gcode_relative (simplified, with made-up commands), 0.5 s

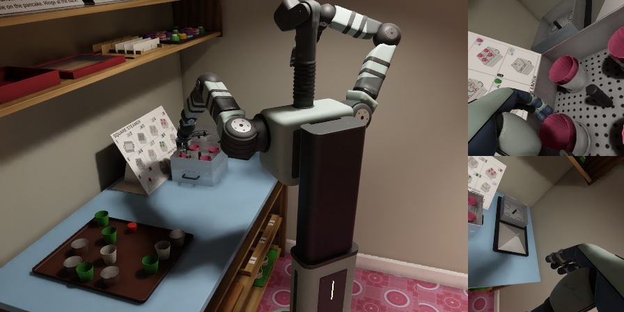R 401 -204 518, -1 0 -100, 100 0 -1, 81, tips 13 -10 103, 18 89 104, 3 90 105, -11 90 102. L 658 217 118, 1 1 -100, -100 -1 -1, 53, tips 12 -5 105, 20 -70 105, 5 -70 106, -9 -34 53. Base. Camera -957 675 863, 84 -36 -42, -41 -91 -3

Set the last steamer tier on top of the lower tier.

T2 G91 G1 X-0.5 Y-0.1 Z11.0 A0.0 B0.0 C0.0 S61.3
T2 M100 (thumb) 0.0 1.2 0.0
T2 M100 (index) 0.0 -3.7 0.0
T2 M100 (middle) 0.0 -3.6 -1.0
T2 M100 (ring) 0.0 0.1 1.1
